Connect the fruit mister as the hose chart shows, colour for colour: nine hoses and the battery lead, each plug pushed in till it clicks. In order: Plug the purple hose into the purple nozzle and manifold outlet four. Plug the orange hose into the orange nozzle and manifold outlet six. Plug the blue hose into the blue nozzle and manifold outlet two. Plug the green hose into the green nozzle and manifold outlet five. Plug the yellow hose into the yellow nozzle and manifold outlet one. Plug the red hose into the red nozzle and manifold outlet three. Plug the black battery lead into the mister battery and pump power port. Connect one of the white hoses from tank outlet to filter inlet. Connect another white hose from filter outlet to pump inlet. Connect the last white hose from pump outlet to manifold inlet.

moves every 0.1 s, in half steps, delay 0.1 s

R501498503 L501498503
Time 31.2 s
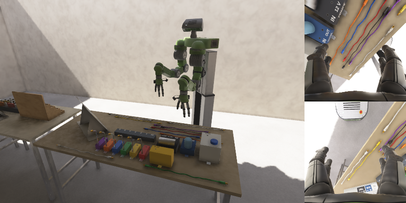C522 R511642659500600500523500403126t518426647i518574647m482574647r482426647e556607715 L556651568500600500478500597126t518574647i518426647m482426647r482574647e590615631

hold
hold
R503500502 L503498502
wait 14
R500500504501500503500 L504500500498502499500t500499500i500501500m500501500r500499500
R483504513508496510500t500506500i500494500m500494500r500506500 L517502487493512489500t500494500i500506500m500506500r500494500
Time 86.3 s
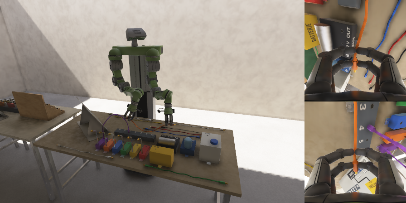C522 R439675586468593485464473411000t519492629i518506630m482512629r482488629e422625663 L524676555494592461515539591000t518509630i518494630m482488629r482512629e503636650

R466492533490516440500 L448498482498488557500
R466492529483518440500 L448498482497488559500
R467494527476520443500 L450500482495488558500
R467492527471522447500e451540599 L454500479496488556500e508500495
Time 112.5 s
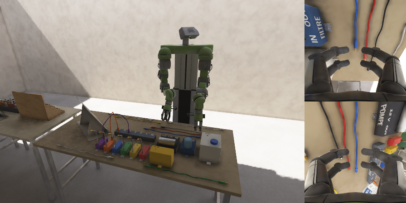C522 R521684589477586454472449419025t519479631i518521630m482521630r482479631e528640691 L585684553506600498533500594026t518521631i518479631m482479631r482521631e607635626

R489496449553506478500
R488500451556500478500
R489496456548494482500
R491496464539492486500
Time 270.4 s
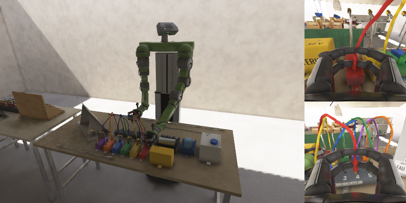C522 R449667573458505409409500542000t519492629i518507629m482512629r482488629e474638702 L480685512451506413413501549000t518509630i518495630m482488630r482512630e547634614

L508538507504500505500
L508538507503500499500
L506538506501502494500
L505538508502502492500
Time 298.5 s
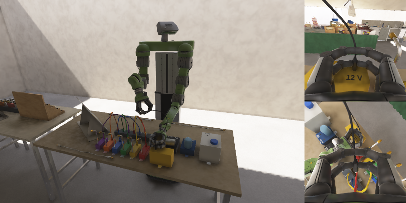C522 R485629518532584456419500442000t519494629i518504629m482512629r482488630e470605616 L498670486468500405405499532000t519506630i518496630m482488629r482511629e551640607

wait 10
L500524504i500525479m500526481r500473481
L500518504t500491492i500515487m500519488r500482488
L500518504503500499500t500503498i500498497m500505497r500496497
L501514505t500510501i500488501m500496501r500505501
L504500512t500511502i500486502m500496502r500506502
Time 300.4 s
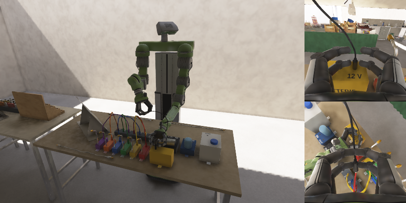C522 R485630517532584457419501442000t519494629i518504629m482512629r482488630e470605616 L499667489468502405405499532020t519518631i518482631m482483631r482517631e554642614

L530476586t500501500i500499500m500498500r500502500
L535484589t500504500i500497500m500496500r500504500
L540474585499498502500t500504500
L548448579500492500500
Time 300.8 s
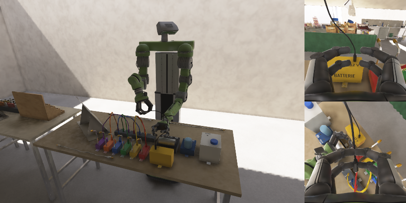C522 R485629517532584456419500442000t519494629i518504629m482512629r482488630e470605616 L506660508468502405405499532023t519520631i518481631m482481631r482519631e565640635

R502500504 L554424573500486500500
R511502513496502495500 L560410567498484499500
R520508524488504488500 L566408564498482499500
R534518537479506478500 L575418565500478500500e545448565
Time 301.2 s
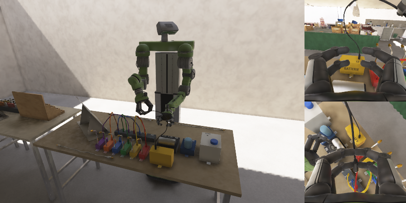C522 R487630518533583455418501443000t519494629i518504629m482512629r482488630e471609620 L518645522476503403403499524026t519521631i518479631m482479631r482521631e574626650

R546526547469508470500e503546549 L581432570500476500500e549472570
R554536554461512464500e505532557 L587458576501476498500e555500575
R558542559452516464500 L592484579501478498500e556520577
R557550560445522467500 L592516579500478500500
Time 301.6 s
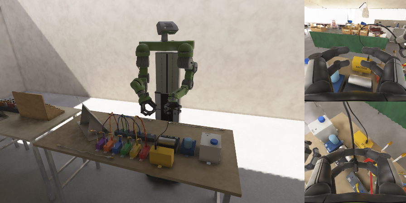C522 R495634525544567440416507446000t519494629i518504629m482512629r482488630e472618636 L533633535489505401401499511026t519521631i518479631m482479631r482521631e582622661

R555552559444522468500 L588540575500476500500
R555556552444524473500 L576552563500480500500
R551566550448526478500 L563558550499482497500
R539560540462522486500 L541544532498488499500
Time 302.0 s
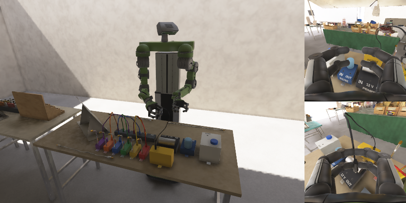C522 R508645538542524413409507459000t519494629i518504630m482512629r482489630e474637671 L552641552504507400400500496026t519521631i518479631m482479631r482521631e594625677

R525550529476518493500 L524528519500492500500
R521540520484514495500t499518486 L514518511500494500500
R524538519488512497500 L513514510
R527534521488512497500i500473476 L513516510500496500500
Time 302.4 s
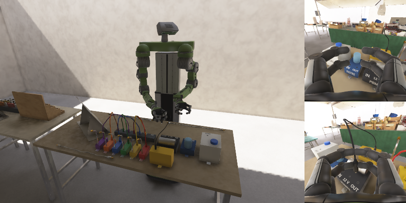C522 R513653543532508406405506468000t519493630i518504630m482512629r482489630e473639676 L557646555509507401400500491026t519521631i518479631m482479631r482521631e595625678

R531540521488512500500t500518486 L514514511
R541562521494516506500 L513516513500496500500
R545570504498516511500 L512516512
R536556468500510507500e538480430 L506508506
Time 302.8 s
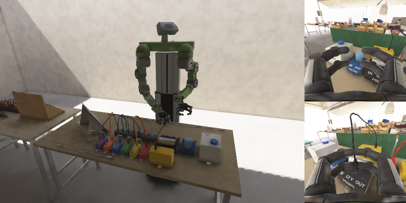C522 R520663547523502403403504477000t519493630i518504631m482512630r482489630e473636673 L560649558511507401401500489026t519521631i518479631m482479631r482521631e596624680

R523536439
R514528438
R508534453
R503528469 L499498502
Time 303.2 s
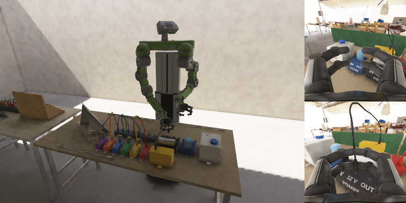C522 R526673536519502402402501481000t519493630i518504631m482512630r482489630e482636657 L561651558512507401401500488026t519521631i518479631m482479631r482521631e597623680

R499522483
R499510495
R500502500
hold
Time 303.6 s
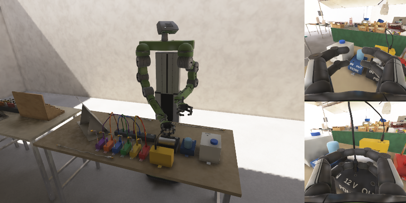C522 R526677533519502402402501481000t519493630i518504631m482512630r482489630e484637653 L561651558512507401401500488026t519521631i518479631m482479631r482521631e597623680

hold
hold
hold
R497500501 L497502501
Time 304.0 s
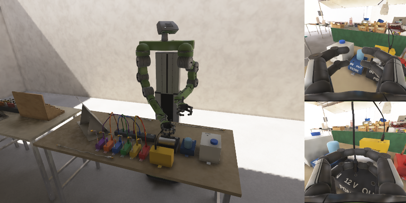C522 R526677533519503402402501481000t519493630i518504631m482512630r482488630e484637653 L561651558512507401401500488026t519521631i518479631m482479631r482521631e597623680

hold
R497500501
hold
hold
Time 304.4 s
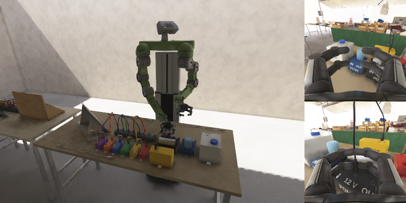C522 R526677533519503402402501481000t519493630i518504631m482512630r482488630e483637653 L561651558512507401401500488026t519521631i518479631m482479631r482521631e597623679

hold
hold
hold
hold
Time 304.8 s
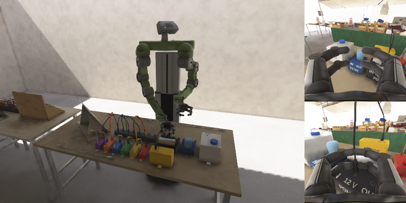C522 R526677533519503402402501481000t519493630i518504631m482512630r482488630e483637653 L561651558512507401401500488026t519521631i518479631m482479631r482521631e597623679

hold
R502504501498500499500
R502510501497500498500
R501512503496500500500
R501512503
R499514502498500499500
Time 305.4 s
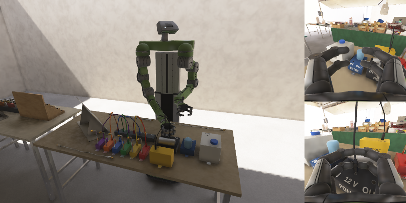C522 R526679533519501402402501481000t519493630i518504631m482512630r482488630e484638652 L561651558512507401401500488026t519521631i518479631m482479631r482521631e597623679

R499512502
R499516502
R499518502502498501500
R499522502
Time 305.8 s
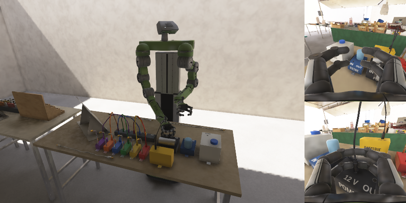C522 R527681533519499402402501481000t519493630i518504631m482512629r482489630e485638651 L561651559512507401401500488026t519521631i518479631m482479631r482521631e597623679

R498524503503498502500
R498526503 L499500497
R497528505504498500500
R498522503504498500500
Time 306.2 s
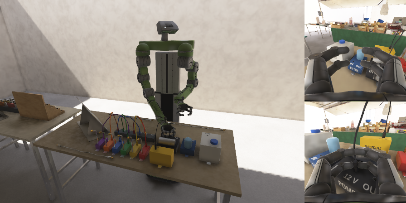C522 R527682533520500402402501480000t519493630i518504631m482512629r482489629e485639650 L561651559512506401401500488026t519521631i518479631m482479631r482521631e596623679

R498526503
R498530503
R496530502503498502500
R495530504
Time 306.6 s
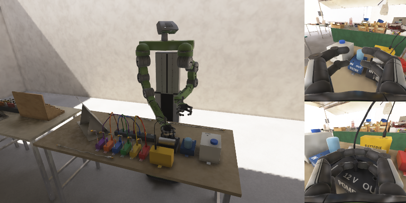C522 R527683533521500402402501479000t519493630i518504631m482513629r482489629e485639650 L560651559512506401401500488026t519521631i518479631m482479631r482521631e596623679

hold
hold
hold
hold
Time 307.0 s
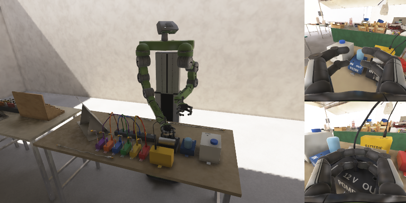C522 R527683533522501402402501478000t519493630i518504631m482512629r482489629e485639650 L561651559512506401401500488026t519521631i518479631m482479631r482521631e596624679

hold
R497524505t500515488i500476479m500476483r500524483
R498520503t500505495i500490491m500487493r500513493
R498518503t500494500i500507498m500500499r500499499
R496518507t500491500i500511499m500504501r500495501
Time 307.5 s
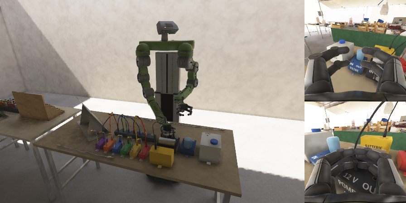C522 R527683533521501402402501479000t519492630i518506631m482513629r482488630e485639650 L561651559512506401401500488026t519521631i518479631m482479631r482521631e596624679

R494510522t500490501i500512500m500505501r500494501
R490488539t500494501r500495501
R483478562t500499501i500503501m500502501r500498501
R472476577502500501500t500499500i500502500m500502500r500498500 L497498505
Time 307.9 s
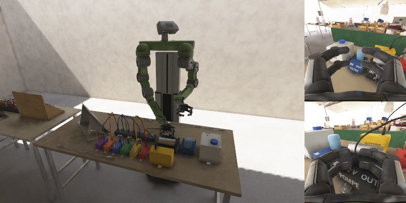C522 R525683540522503402402501478019t519483631i518517630m482517630r482483631e481639659 L561651558512507401401500488026t519521631i518479631m482479631r482521631e596624679

R446490582511496513500t500496500i500504500m500504500r500496500 L490498505498504499500
R420506578521492527500t500496500 L478496501498510499500
R406518569533488539500 L459496498497520498500e501514503
R404522561540486543500r500499500e485478556 L439494496495530497500e500526504
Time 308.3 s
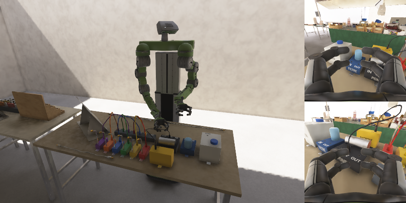C522 R510683556525521405405488472026t519479631i518521630m482521630r482479631e471634679 L556650558504505400400501496026t519521631i518479631m482479631r482521631e597625680

R411522554546486544500e502464562 L417492494491540495500e491528504
R421516548548484541500 L399488492492550493500e479524504
R415520544552486541500e519480519 L385490493501556487500
R425516539551482536500e520492498 L381494495506558483500
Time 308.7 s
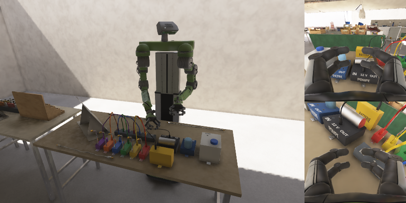C522 R495688566523553419414473458026t519479631i518521630m482521630r482479631e472629688 L539648557478501403403505522026t519521631i518479631m482479631r482521631e595629680

R440512529542484528500e513490482 L404494500508548484500e474500493
R458510519531488519500 L433494502508536486500
R470508515524490515500 L440490503507532488500e473468483
R473504514520490512500e501502487 L442488502507530488500e475478480
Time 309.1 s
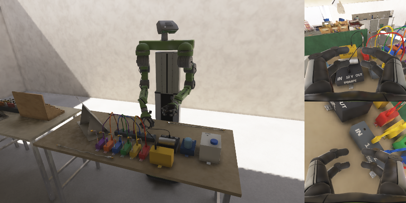C522 R483691572519577440425472440026t519479631i518521630m482521630r482479631e475627686 L521648557451509413414513550026t519521631i518479631m482479631r482521631e588626676

R470504515522490514500 L440498503513532482500e477494477
R455506520532482520500e500498481 L422506502521542473500e467506461
R437510527544474527500 L409514503526548464500e463526442
R426510530551468528500 L406512508526552464500e460538427
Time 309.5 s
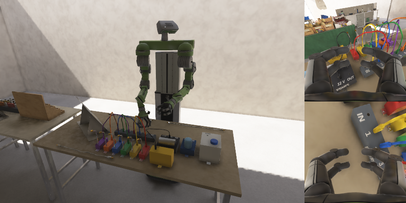C522 R473693578513591460437476426026t519479631i518521630m482521630r482479631e475627678 L505648558433527431433519572026t519521631i518479631m482479631r482521631e583627669

R420506528551466528500 L409514515525552463500e455534412
R412502529550464530500 L418520523523552462500
R405496529550466530500 L423524530519552460500
R392492528536476522500 L429532536519554458500
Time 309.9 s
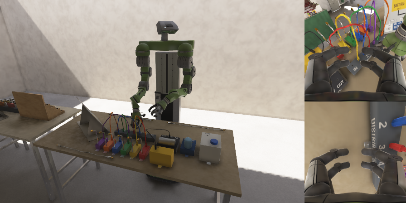C522 R458694584501600491459492409026t519479631i518521630m482521630r482479631e473625667 L490653562425552459463519591026t519521631i518479631m482479631r482521631e577631656

R381486526520488512500 L436536540515552456500
R374484533 L453544542512550453500
R374480538 L476554544510546452500
R377480544e472484492 L517562529508538449500e470492465
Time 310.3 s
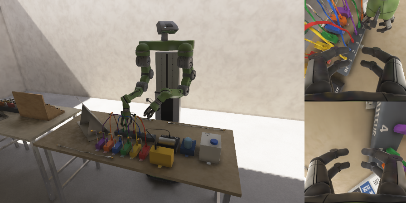C522 R429691591494600504467502406026t519479631i518521630m482521630r482479631e467624658 L479665571440580493507514599026t519521631i518479631m482479631r482521631e564629635

R383480546 L556564508505530442500
R397482545 L578560487501522440500
R411486542 L586554475499518441500
R429486536 L583546471496512446500
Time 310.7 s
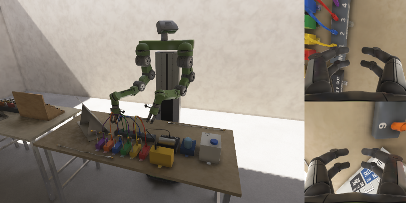C522 R407688600494600504467502406026t519479631i518521630m482521630r482479631e461621656 L493678570477597502528505596026t519521631i518479631m482479631r482521631e557626628

R443488528 L573538472496508453500
R464492520 L557530479494504464500
R481496512 L545524483493504473500
R494498506 L529514492496502484500
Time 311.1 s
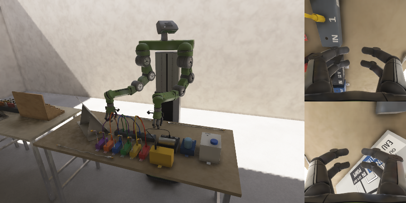C522 R398686604494600504467502406026t519479631i518521630m482521630r482479631e458621655 L507685565504600499533500594026t519521631i518479631m482479631r482521631e554626625

hold
hold
L502500501
R502498501
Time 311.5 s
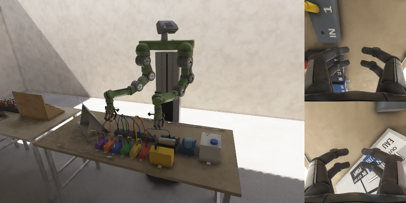C522 R398686604494600504467502406026t519479631i518521630m482521630r482479631e458621655 L508686565507600498533499594026t519521631i518479631m482479631r482521631e554626624

hold
R503496502
L504500500
hold
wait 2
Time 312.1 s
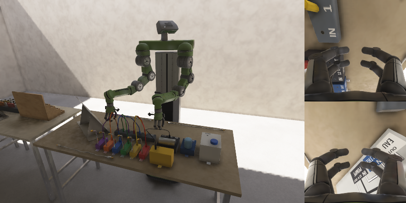C522 R398686605493600504467502406026t519479631i518521630m482521630r482479631e458621656 L508686565507600498533499594026t519521631i518479631m482479631r482521631e554626624

B498499500
B492494500
R503498502 B482487500
B472480500
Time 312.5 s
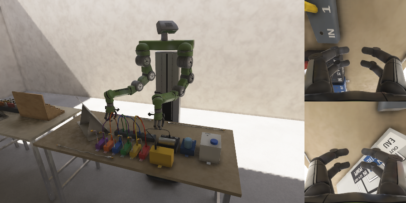C522 R397686607493600505467502406026t519479631i518521630m482521630r482479631e457621660 L508686567506600499533499594026t519521631i518479631m482479631r482521631e553626628

R498498511 L497494512 B463474500
B455468500
B449464500
B446462500
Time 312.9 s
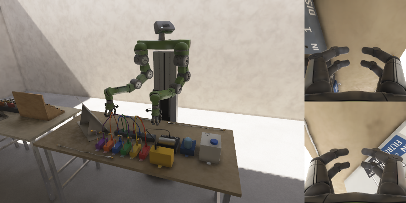C522 R391686629493600504466501406026t519479631i518521630m482521630r482479631e450621680 L501686590507600498533499594026t519521631i518479631m482479631r482521631e547626649

B446461500
B447461500
B449464500
B454467500
